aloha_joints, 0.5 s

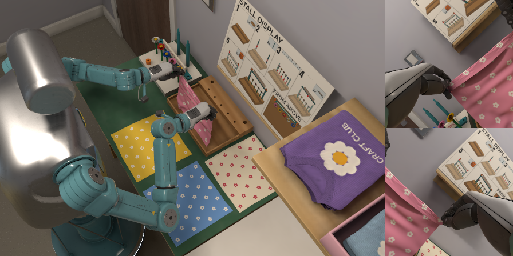R joints 37 24 -46 120 -16 -76 53, 558 -113 232, 57 0 -82, 82 0 57, 0, tips 13 44 124, 22 48 125, 4 43 123. L joints 36 26 -50 121 -18 -77 57, 544 113 217, 57 1 -82, -82 0 -57, 0, tips 19 -73 112, 21 -77 126, 5 -41 119. Torso joints 314. Base. Camera 101 -702 1399, 28 43 -86, 85 -52 2
[0.636, 0.455, -0.870, 2.120, -0.319, -1.341, 0.994, 0.00, 0.019, -0.073, 0.112, 0.021, -0.077, 0.126, 0.005, -0.041, 0.119, 0.654, 0.416, -0.808, 2.094, -0.274, -1.326, 0.922, 0.00, 0.013, 0.044, 0.124, 0.022, 0.048, 0.125, 0.004, 0.043, 0.123, 0.314, 0.000, 0.000, 0.000]

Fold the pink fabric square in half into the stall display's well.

[0.648, 0.447, -0.873, 2.058, -0.319, -1.296, 1.010, 0.00, 0.020, -0.080, 0.106, 0.021, -0.071, 0.126, 0.005, -0.040, 0.119, 0.661, 0.413, -0.803, 2.037, -0.264, -1.274, 0.929, 0.00, 0.020, 0.079, 0.104, 0.018, 0.024, 0.111, 0.005, 0.035, 0.118, 0.314, 0.000, 0.000, 0.000]
